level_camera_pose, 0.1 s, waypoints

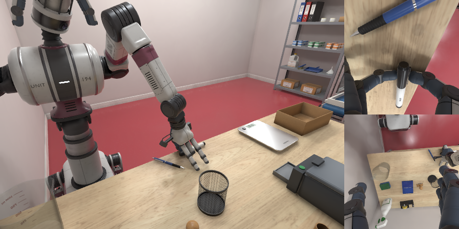R -263 -8 484, 0 100 0, 85 0 52, 126, tips 0 -75 145, 23 74 147, 0 74 147, -23 74 147. L 52 493 622, 21 98 7, -58 7 81, 16, tips 0 20 128, 23 -98 133, 0 -13 130, -23 -100 131. Camera 495, 0 45 90, 100 1 0
R434498371500600500585500552126t500500500i500500500m500500500r500500500 L513623405521598507442507581016t500500500i500500500m500500500r500500500

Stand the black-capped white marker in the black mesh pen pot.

L513623405521598506442507581002t500496498i500504503m500508496r500503502
